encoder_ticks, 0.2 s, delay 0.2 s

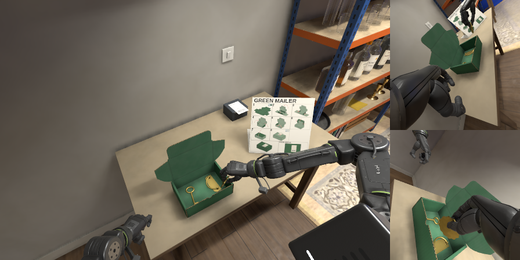R joints 78 61 -95 127 31 -30 52, 482 -90 954, 29 28 -91, 65 64 41, 0, tips 15 33 104, 15 46 106, 4 45 101, -9 36 47, -18 35 43. L joints 67 80 -77 117 96 -40 -20, 464 257 941, 8 -10 -99, -64 76 -13, 15, tips 14 -20 90, 14 -59 92, 5 -36 62, -9 -34 55, -18 -33 50. Torso joints 712. Base. Camera 106 198 1672, 66 -31 -68, -48 -87 -8
2936,2743,962,3498,2402,1710,2642,0,15,33,104,15,46,106,4,45,101,-9,36,47,-18,35,43,2811,2958,1172,3381,3141,1590,1821,15,14,-20,90,14,-59,92,5,-36,62,-9,-34,55,-18,-33,50,712,0,0,2048

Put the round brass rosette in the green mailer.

2944,2700,958,3450,2420,1719,2630,0,14,53,95,17,30,99,4,43,100,-9,35,47,-18,34,43,2811,2958,1172,3379,3142,1590,1819,15,14,-19,90,14,-59,92,5,-36,62,-9,-34,55,-18,-32,50,712,0,0,2048
